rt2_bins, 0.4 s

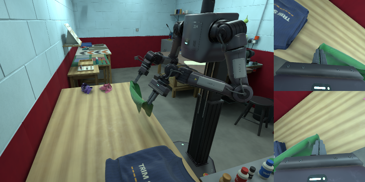R 457 -130 1061, 57 2 -82, -36 -90 -26, 2. L 458 162 1050, 55 1 -83, 37 -90 23, 2. Base. Camera 730 857 1463, -25 -87 -42, -96 28 0

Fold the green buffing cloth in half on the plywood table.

0 139 118 92 123 141 137 255 141 123 95 133 142 120 255 128 128 128
